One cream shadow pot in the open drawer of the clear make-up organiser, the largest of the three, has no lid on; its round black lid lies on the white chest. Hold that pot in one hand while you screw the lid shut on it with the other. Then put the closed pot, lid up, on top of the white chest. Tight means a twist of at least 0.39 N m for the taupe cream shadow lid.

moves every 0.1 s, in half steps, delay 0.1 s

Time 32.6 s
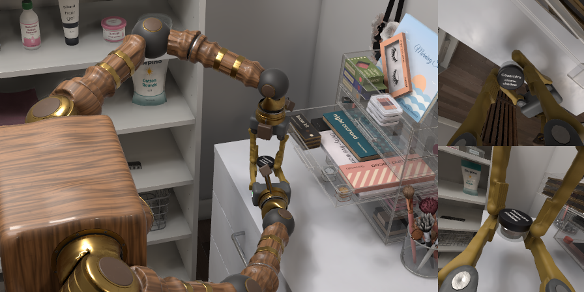C536 R541771610489500599599500511038e520756485 L542766605500600500592500461043e466695625

L496504501500536500500
L496502501500532500500
L494502499500530500500
L493502500500524500500
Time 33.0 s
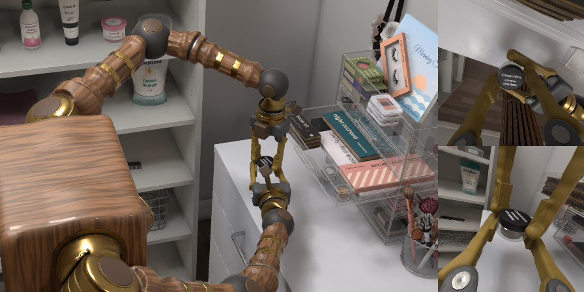C536 R542771610490500600600500510038e520756484 L542766605501600500579500439043e466696625

L493504500500518500500
L496504501500514500500
L496504501500512500500
L496502501500512500500
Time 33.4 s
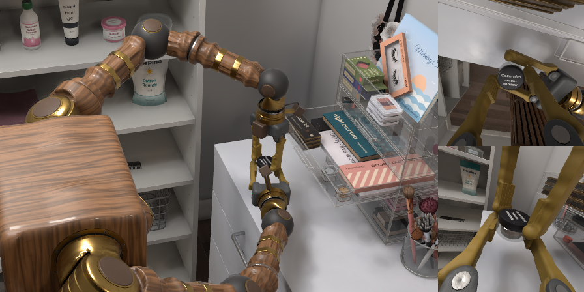C536 R542772610490500600600500510038e520756484 L542766605501600500573499431043e466696625

L494502499502512499500
L494502499503512500500
L494504499501512502500
L494504499501512502500
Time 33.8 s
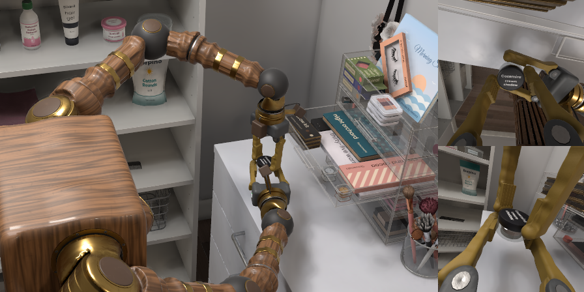C536 R541771610490500600600500510038e520756484 L542766605501600500569499427043e466696625

R495496496500500500500 L496498498500498500500
hold
hold
R497496495
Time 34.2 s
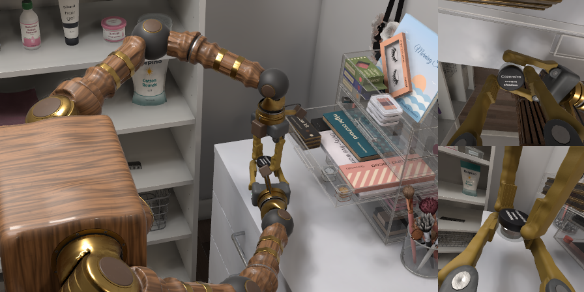C536 R541771610489500599599500511038e520756484 L542766605501600500568500426043e466696625

hold
R497496495499504498537
hold
R497496495500502500500
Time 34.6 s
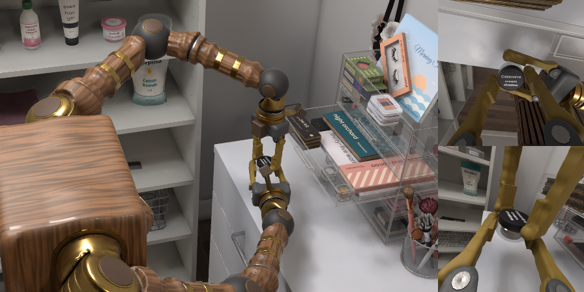C536 R541771610490500599599500510048e520756484 L542766605501600500568500427043e466696625

hold
R495496496
hold
R495496494
R497496485
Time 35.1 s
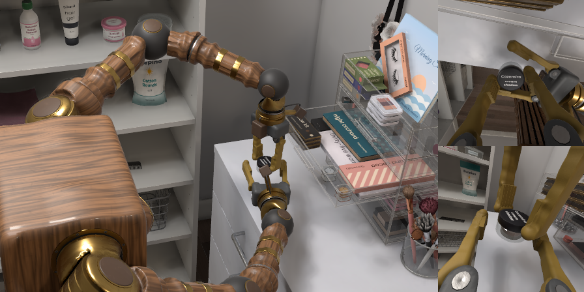C536 R541771610490500600600500510075e520756484 L542766605501600500569499427043e466696625

R499498471 L494496499
R502500447
R502504424
R500506407 L495504503
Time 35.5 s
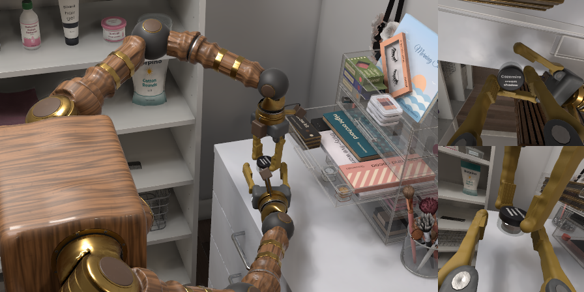C536 R542772605490500600600500510075e523758476 L542766605501600500569499427043e466696625

R493508401 L495516511
R487510406 L494546519
R481510418 L495572523
R482510437 L496594518
